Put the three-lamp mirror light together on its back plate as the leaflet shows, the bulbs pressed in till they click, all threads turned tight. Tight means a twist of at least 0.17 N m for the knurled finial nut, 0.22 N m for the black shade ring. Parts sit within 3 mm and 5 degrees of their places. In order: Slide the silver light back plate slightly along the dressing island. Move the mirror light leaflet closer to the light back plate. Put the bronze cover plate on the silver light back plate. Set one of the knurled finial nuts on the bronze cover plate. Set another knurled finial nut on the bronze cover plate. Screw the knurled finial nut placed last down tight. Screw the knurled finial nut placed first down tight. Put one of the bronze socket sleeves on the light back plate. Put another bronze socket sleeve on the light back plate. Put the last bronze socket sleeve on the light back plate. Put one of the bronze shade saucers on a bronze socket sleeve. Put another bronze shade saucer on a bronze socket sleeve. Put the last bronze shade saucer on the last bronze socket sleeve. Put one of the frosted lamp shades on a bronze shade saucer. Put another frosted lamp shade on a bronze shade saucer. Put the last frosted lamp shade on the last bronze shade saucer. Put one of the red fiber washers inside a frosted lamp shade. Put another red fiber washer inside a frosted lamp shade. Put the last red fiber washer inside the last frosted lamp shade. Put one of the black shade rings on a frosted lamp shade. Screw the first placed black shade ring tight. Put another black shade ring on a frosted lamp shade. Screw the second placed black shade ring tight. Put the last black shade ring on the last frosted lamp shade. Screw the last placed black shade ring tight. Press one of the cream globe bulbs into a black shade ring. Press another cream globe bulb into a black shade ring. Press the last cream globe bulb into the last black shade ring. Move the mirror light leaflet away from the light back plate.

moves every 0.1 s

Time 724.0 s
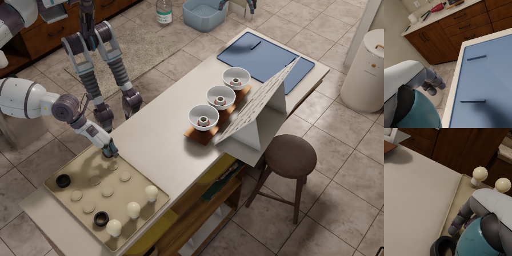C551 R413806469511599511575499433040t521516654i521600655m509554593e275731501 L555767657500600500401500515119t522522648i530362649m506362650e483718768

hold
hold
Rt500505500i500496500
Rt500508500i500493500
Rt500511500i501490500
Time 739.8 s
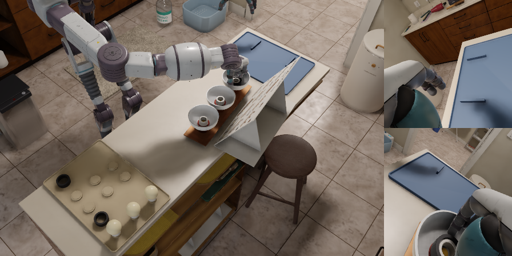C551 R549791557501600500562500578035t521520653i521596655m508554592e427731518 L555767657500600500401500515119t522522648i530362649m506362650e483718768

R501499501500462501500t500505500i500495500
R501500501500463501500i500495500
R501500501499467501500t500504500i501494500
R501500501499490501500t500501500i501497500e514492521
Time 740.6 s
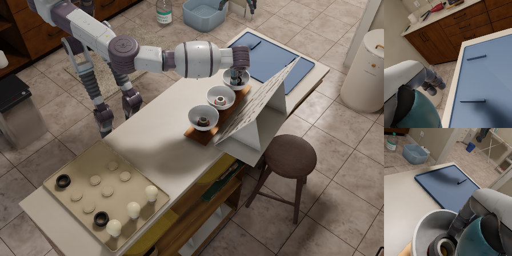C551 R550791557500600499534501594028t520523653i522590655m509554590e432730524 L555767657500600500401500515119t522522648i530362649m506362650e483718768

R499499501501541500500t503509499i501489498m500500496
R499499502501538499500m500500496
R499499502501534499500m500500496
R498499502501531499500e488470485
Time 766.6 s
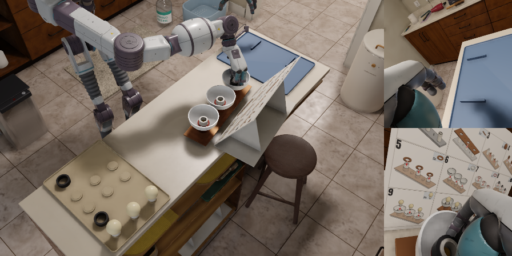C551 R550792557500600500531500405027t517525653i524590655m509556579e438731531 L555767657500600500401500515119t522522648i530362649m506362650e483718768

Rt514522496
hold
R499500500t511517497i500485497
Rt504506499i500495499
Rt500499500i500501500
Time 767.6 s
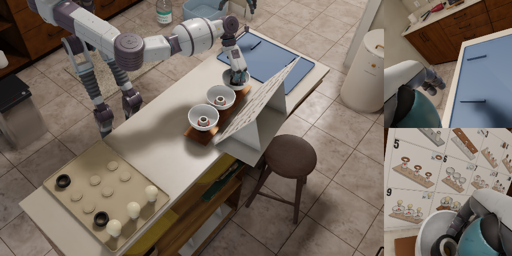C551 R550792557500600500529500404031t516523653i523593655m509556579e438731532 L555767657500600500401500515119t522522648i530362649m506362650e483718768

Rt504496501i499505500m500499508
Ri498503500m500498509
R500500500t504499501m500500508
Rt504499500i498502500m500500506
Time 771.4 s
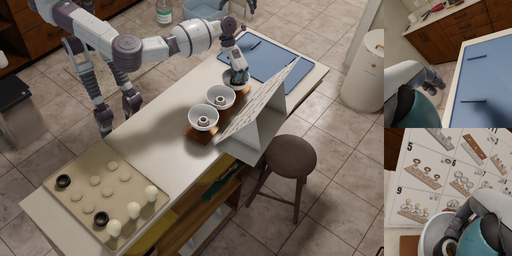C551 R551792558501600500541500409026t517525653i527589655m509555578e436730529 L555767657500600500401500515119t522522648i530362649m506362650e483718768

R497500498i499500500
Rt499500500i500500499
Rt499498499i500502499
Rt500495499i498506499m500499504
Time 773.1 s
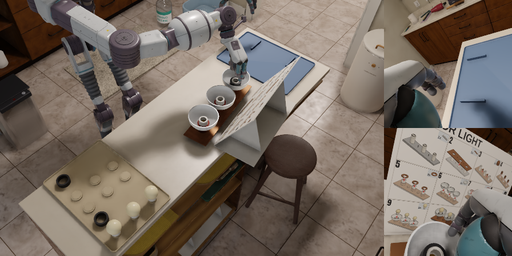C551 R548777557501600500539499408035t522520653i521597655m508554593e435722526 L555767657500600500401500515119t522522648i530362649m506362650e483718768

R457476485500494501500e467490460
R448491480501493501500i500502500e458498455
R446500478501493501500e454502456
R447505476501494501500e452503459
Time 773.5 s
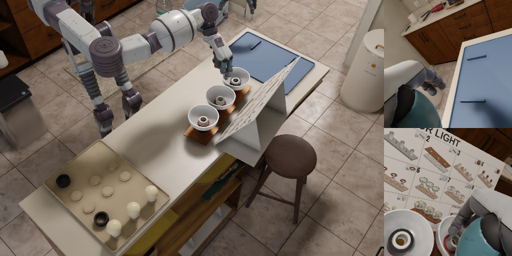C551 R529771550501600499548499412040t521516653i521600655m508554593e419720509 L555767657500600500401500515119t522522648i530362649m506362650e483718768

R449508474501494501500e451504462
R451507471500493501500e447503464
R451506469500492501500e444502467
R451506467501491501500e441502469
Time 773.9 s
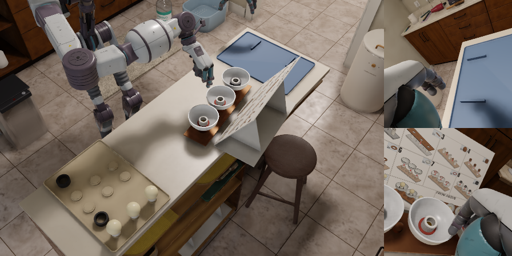C551 R508774539501600499556498417040t521516653i521600655m508554593e397721494 L555767657500600500401500515119t522522648i530362649m506362650e483718768

R452507466501491501500e438502472
R454507465501492501500e437502476
R455505465501492501500e436500480
R455507465501492501500e435501483
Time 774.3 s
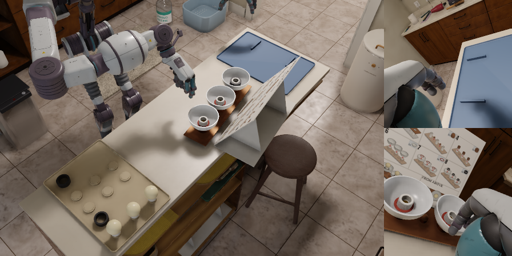C551 R489776525501600499566499425040t521516653i521600655m508554593e371721484 L555767657500600500401500515119t522522648i530362649m506362650e483718768

R455506465500492501500e434500486
R455505464500493500500e433499491
R455505464501493500500e432498495
R454506464501493500500e433498499
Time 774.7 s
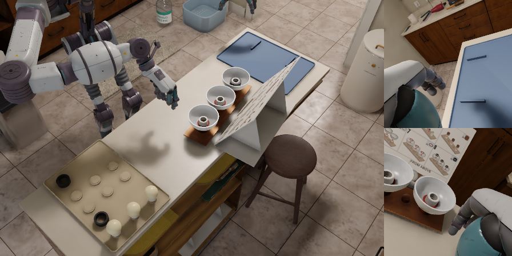C551 R470778510500600499574499433040t521516653i521600655m508554593e344721480 L555767657500600500401500515119t522522648i530362649m506362650e483718768

R454507465501493500500e434498502
R455506465501493500500e435497506
R456505464500493500500e437496509
R456505464500492500500e440495512
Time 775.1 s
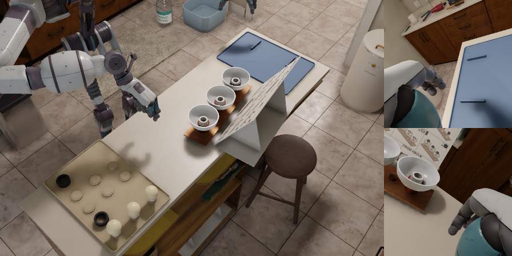C551 R454781497500600500580500439040t521516653i521600655m508554593e317720482 L555767657500600500401500515119t522522648i530362649m506362650e483718768

R455507465500492500500e442497515
R455505464501493500500e445495517
R455505465501493500500e449495519
R455506465501493500500e453496520
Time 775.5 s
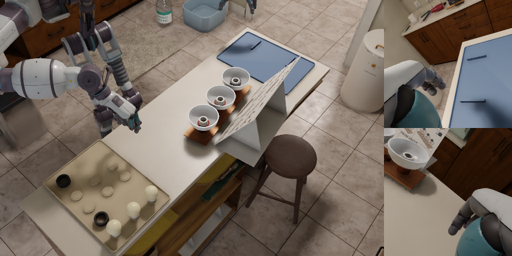C551 R432783481500600500587500450040t521516653i521600655m508554593e294718489 L555767657500600500401500515119t522522648i530362649m506362650e483718768

R455505464500493500500e458494520
R455507464500493500500
R456506464500493500500
R456505464500493500500
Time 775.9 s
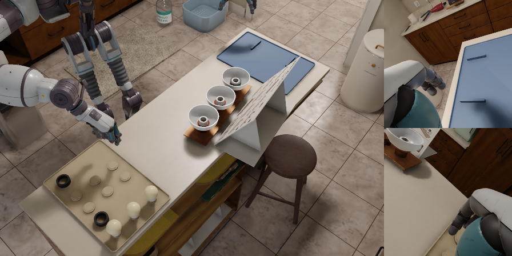C551 R416786469500600499591500458040t521516653i521600655m508554593e278716498 L555767657500600500401500515119t522522648i530362649m506362650e483718768

R455506464500493500500
R455506465500493500500
R455505464500492500500
R455506464500492500500
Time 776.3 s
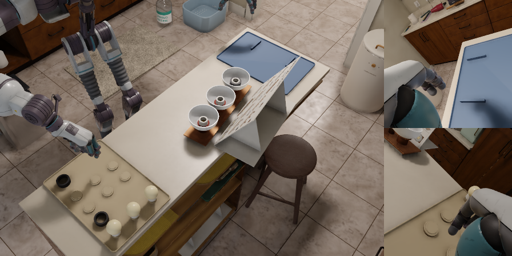C551 R395788452500600499595499469040t521516653i521600655m508554593e267716505 L555767657500600500401500515119t522522648i530362649m506362650e483718768

R456506464500493500500e487496510
R460506468500494501500
R465504472500494501500
R474504480
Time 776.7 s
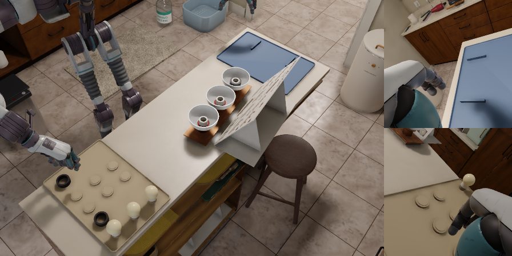C551 R378790439500600500598500479040t521516653i521600655m508554593e263715509 L555767657500600500401500515119t522522648i530362649m506362650e483718768

R484502487500497500500
R493500494
hold
hold
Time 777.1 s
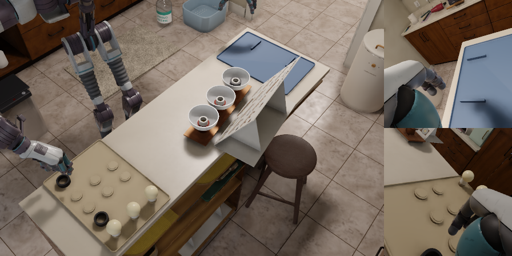C551 R374791436501600500598499482040t521516653i521600655m508554593e263716509 L555767657500600500401500515119t522522648i530362649m506362650e483718768

hold
R500512500
R499524500
R499531500
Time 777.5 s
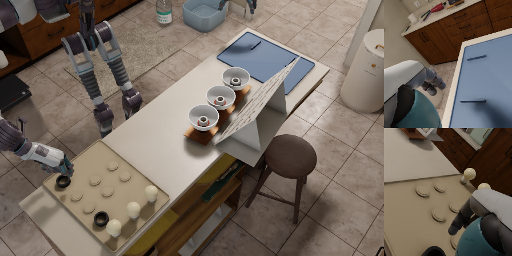C551 R374794436500600500598500481040t521516653i521600655m508554593e263716509 L555767657500600500401500515119t522522648i530362649m506362650e483718768

R500528500
R500525500
R500520500
R500512501
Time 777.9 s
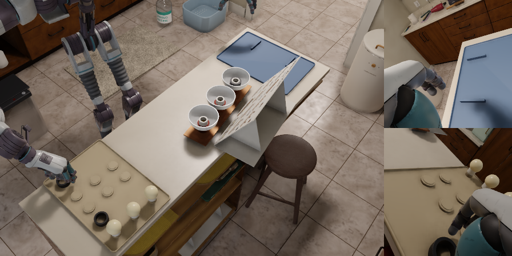C551 R374806436500600500598500481040t521516653i521600655m508554593e265719507 L555767657500600500401500515119t522522648i530362649m506362650e483718768

hold
hold
hold
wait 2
R499500499
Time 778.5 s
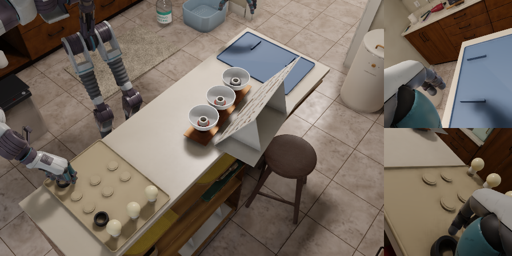C551 R374807436500600500598500481040t521516653i521600655m508554593e265719507 L555767657500600500401500515119t522522648i530362649m506362650e483718768

hold
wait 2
Rt500504500i500496500
Rt500508500i501493500
Rt500511500i501490500
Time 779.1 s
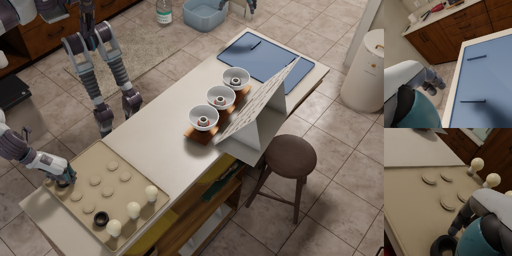C551 R373807436500600500598500481035t521520653i521596655m508554593e265719507 L555767657500600500401500515119t522522648i530362649m506362650e483718768

Rt500501500i500498500
Rt500503499i500496499m500500499
Rt501506499i501493499m500499496
Rt501509499i501490499
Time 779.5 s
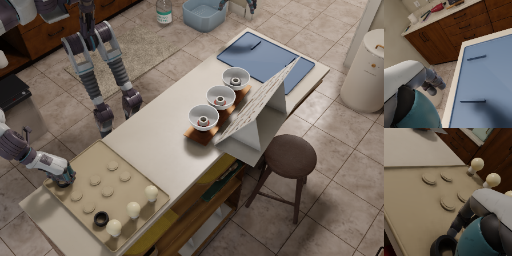C551 R373807436500600500598500481029t521524653i522592654m508554592e265719507 L555767657500600500401500515119t522522648i530362649m506362650e483718768

Rm500500496
Rt500509499i501491499m500500496
Rt500510499m500500496
Rm500500496
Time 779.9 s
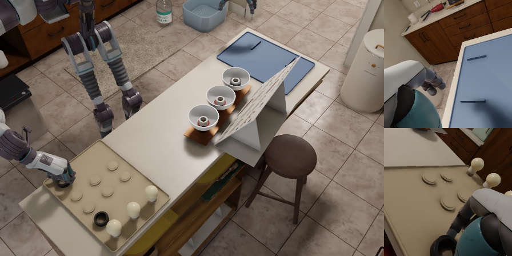C551 R373807436500600500598500481027t522525653i522590655m508554586e265719507 L555767657500600500401500515119t522522648i530362649m506362650e483718768

Rm500500496
hold
R502495501m500500496
R506485504
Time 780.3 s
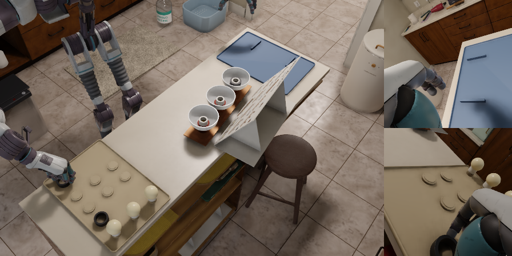C551 R374806436500600500598500481027t521525653i522591655m509554581e265719507 L555767657500600500401500515119t522522648i530362649m506362650e483718768

R517479510500496500500e503494497
R531481519500490500500m500502499e512495490
R543486525500486501500
R548489528501485501500
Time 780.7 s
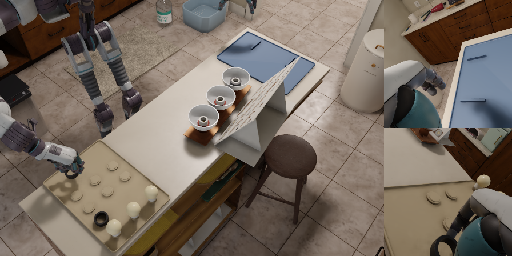C551 R385799443500600499600500493028t521525653i522591655m508556579e269718504 L555767657500600500401500515119t522522648i530362649m506362650e483718768

R548490528501485500500
R547491529501485500500
R547490529500486500500
R547490528500486500500e532500482
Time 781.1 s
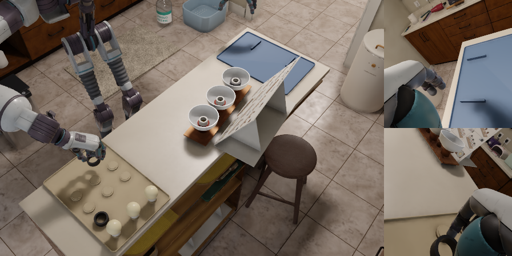C551 R405795454500600500599500514028t521525653i522591655m508556579e280720496 L555767657500600500401500515119t522522648i530362649m506362650e483718768

R548490528500486499500e535500482
R548490528501485499500e538501482
R547492529501485500500e540503483
R547491528501486500500e542502484
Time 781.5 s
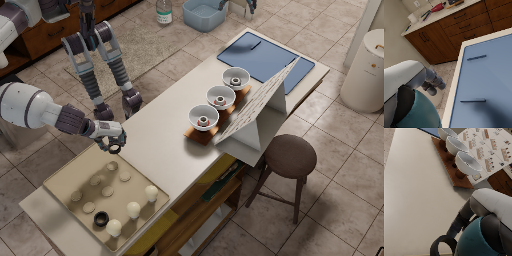C551 R424791466500600500594500534028t521525653i522591655m508556579e296720489 L555767657500600500401500515119t522522648i530362649m506362650e483718768

R547490528500486500500e544502485
R547490529500486500500e546502486
R548490529500486499500e548501488
R548489528500486499500e550500490
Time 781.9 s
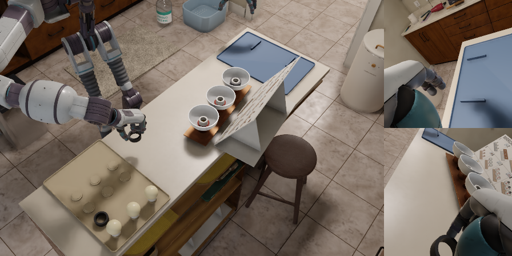C551 R444787477500600500585500552028t521525653i522591655m508556579e314721483 L555767657500600500401500515119t522522648i530362649m506362650e483718768

R547490528500486500500e552501492
R547492529500485500500e554502494
R547491529500485500500e555501496
R548490528500486500500e556500499
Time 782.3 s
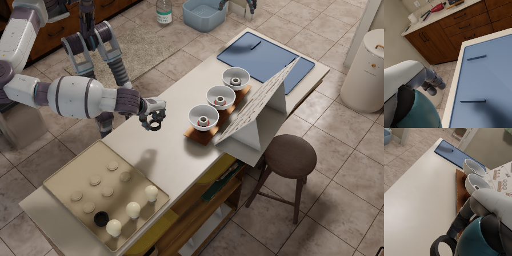C551 R461783487500600500574500567028t521525653i522591655m508556579e337721480 L555767657500600500401500515119t522522648i530362649m506362650e483718768

R547490529500486500500e557499502
R548489528500486499500e558498505
R547491529500486499500e559499507
R547491529500486500500e559499510
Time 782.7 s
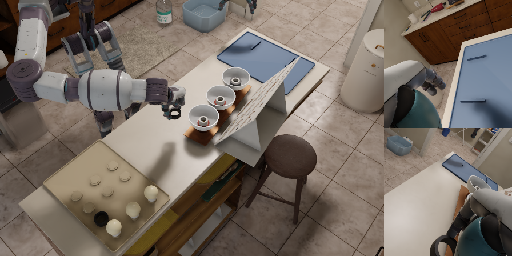C551 R483779501500600500557500582028t521525653i522591655m508556579e360721482 L555767657500600500401500515119t522522648i530362649m506362650e483718768

R547490528499486500500e561498514
R548489528499486500500e561497518
R547490529500486500500e561496522
R547492529500486500500e562496526
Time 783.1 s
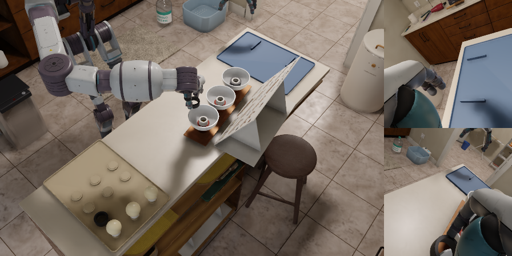C551 R503775512500600500539500592028t521525653i522591655m508556579e386720489 L555767657500600500401500515119t522522648i530362649m506362650e483718768

R547491528499485499500e562495530
R547495528499483499500e564497537
R544501527499485500500e560499540
R539508524499488500500e553501540
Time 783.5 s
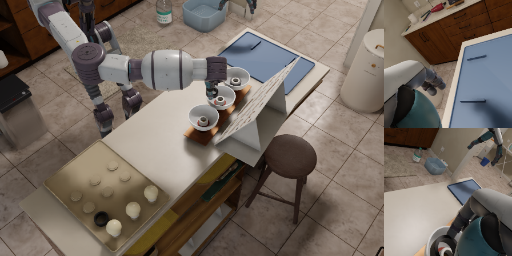C551 R522773523500600501517499599028t521525653i522591655m508556579e412719503 L555767657500600500401500515119t522522648i530362649m506362650e483718768

R529516518499493500500e538506532
R517520510499497499500e522508519
R507519503
hold
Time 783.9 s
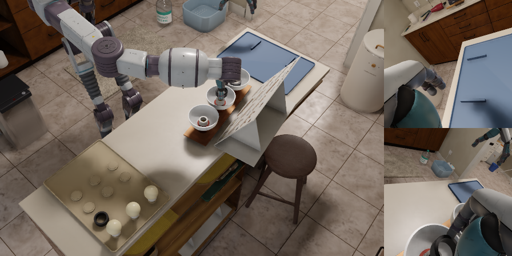C551 R531780529500600500510500599028t521525653i522591655m508556579e423722512 L555767657500600500401500515119t522522648i530362649m506362650e483718768

hold
R500499500
hold
hold
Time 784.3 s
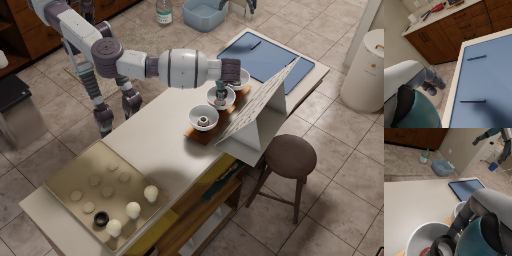C551 R531780529501600500511500599028t521525653i522591655m508556579e423722512 L555767657500600500401500515119t522522648i530362649m506362650e483718768

R498506499
R496512498
R497514499
R499511499
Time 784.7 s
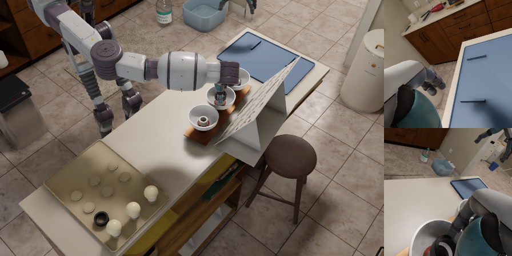C551 R530784528500600500511500599028t521525653i522591655m508556579e422724512 L555767657500600500401500515119t522522648i530362649m506362650e483718768

R500510500
R500510500
R500510500
R500510500
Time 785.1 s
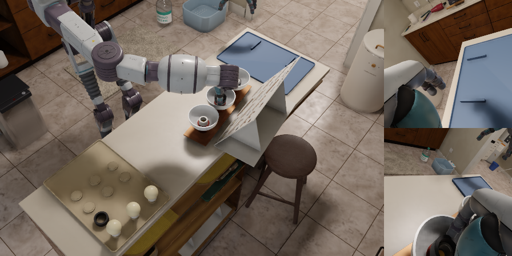C551 R530788528501600500511500599028t521525653i522591655m508556579e422727512 L555767657500600500401500515119t522522648i530362649m506362650e483718768

R500507500
hold
R500502501
hold
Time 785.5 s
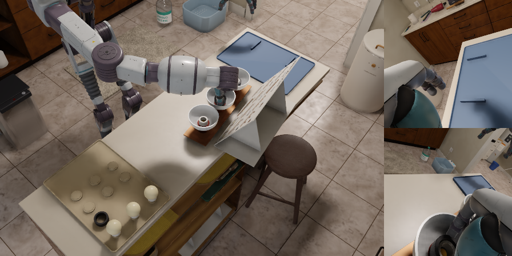C551 R530790528501600500511500599028t521525653i522590655m508556579e422728512 L555767657500600500401500515119t522522648i530362649m506362650e483718768

R500502501500503501500
R500502500500520501500e479499481
R500502500500539500500
R499502500501547499500e451492460
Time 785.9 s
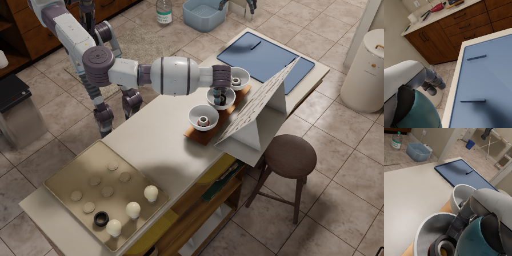C551 R530790528499600499545502589028t521524653i522590655m508556579e414727506 L555767657500600500401500515119t522522648i530362649m506362650e483718768

R499502499501545499500e458481467
R499502500501542499500
R500502500501537499500e474471482
R499502500501532499500
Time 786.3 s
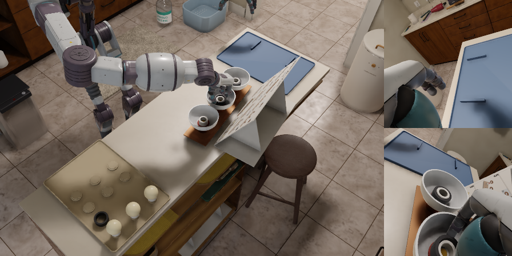C551 R530790528499600500585501552028t521525653i522590655m508556579e401717496 L555767657500600500401500515119t522522648i530362649m506362650e483718768

R499502500500529499500t503509499
R499502500500529499500e497460499
R499502500500528499500
R499502500500527500500e501479502
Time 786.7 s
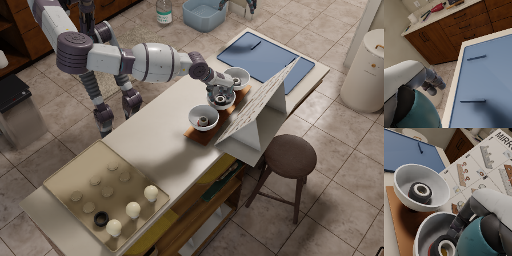C551 R530790528500600500599500514028t521525653i522591655m508556579e399702495 L555767657500600500401500515119t522522648i530362649m506362650e483718768

R499502501500527501500e498503499
R499503501500527500500e499518498
R499503501499532500500e500531499
R499502501499540500500e506544503
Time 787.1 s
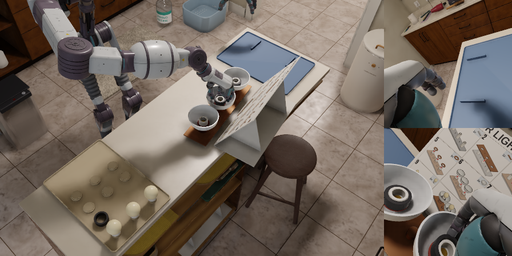C551 R530790528500600501598500479027t521526653i522592655m508556579e399707494 L555767657500600500401500515119t522522648i530362649m506362650e483718768

R499502500499547501500
R500502500499552501500
R500502501498556501500t500505499i500493499
R500502501498558502500t499501500i500499500e547509534
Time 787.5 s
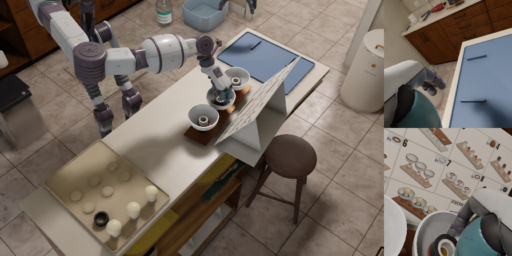C551 R530790528501600502551501414028t523526653i522592655m508556579e408717501 L555767657500600500401500515119t522522648i530362649m506362650e483718768

R500502501498552502500t499500500i500501500
R499502501498531502500t499499500
Rt500499500i500501500
R498500499499502501500
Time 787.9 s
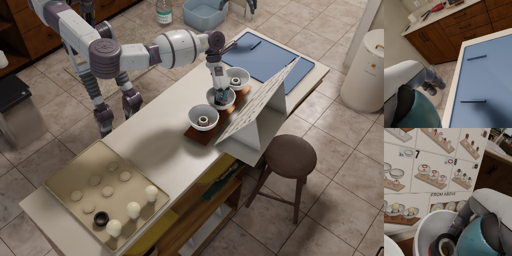C551 R530790528500600500516500401030t522524654i522594655m508556579e420720509 L555767657500600500401500515119t522522648i530362649m506362650e483718768

Rt500496500i500503500
Ri500504500
Rt500496500i500502500m500499502
R501501500500494500500t500498500i500499500m500499507
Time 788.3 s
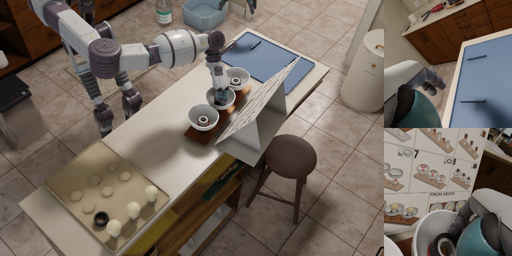C551 R530790528500600500516500401035t521521654i522597655m508555580e420720509 L555767657500600500401500515119t522522648i530362649m506362650e483718768

R501501500500476500500m500499508e483491485
R500501499500458500500m500499507
R499500498501450500500m500500504e461490470
R499501499501449499500m500500504
